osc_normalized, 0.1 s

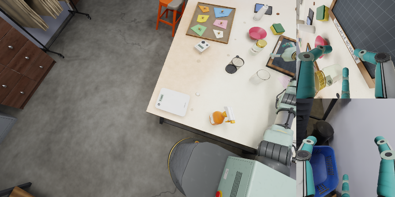R 306 -341 875, 53 67 -51, 85 -45 29, 142, tips 0 -82 147, 71 41 147, -71 41 147. L 66 994 820, -20 69 -69, 88 -18 -43, 64, tips 0 31 144, 39 -22 146, -39 -22 146. Base. Camera -432 10 1625, -23 27 -94, 88 48 -8

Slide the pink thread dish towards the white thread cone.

[0.000, 0.000, 0.000, 0.000, 0.000, 0.000, -1.00, 0.000, 0.000, 0.000, 0.000, 0.000, 0.000, 0.000, 0.000, 0.000, 0.128, 0.019, 0.037, 0.090, -0.001, -0.071, -0.03, 0.000, 0.000, 0.000, 0.000, 0.000, 0.000, 0.000, 0.000, 0.000, 0.000, 0.000, 0.000]
